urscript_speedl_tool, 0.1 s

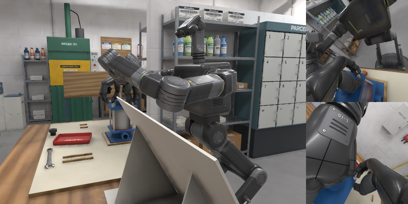R -203 159 1011, -10 99 -5, -82 -11 -56, 17, tips 8 30 124, 24 62 125, 7 62 125, -10 40 65, -22 39 59. L -93 158 956, 5 99 9, -49 11 -86, 15, tips 15 -34 123, 24 -64 126, 6 -62 125, -10 -41 59, -21 -40 54. Base. Camera 343, 0 16 99, 100 -1 0

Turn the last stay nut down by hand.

speedl(in_tool([0.011, -0.002, 0.007, -0.02, 0.13, -1.09]), a=5) # right
rq_move(211) # right
set_thumb([0.013, -0.001, 0.001]) # right
set_index([0.000, 0.000, 0.000]) # right
set_middle([0.000, 0.000, 0.000]) # right
set_ring([0.000, 0.000, 0.000]) # right
set_little([0.000, 0.000, 0.000]) # right
speedl(in_tool([0.007, 0.000, 0.002, -0.01, -0.10, -1.05]), a=5) # left
rq_move(216) # left
set_thumb([0.000, 0.000, 0.000]) # left
set_index([0.000, 0.010, -0.010]) # left
set_middle([0.000, 0.000, 0.000]) # left
set_ring([0.000, 0.000, 0.000]) # left
set_little([0.000, 0.000, 0.000]) # left
set_base([0.000, 0.000, 0.00])
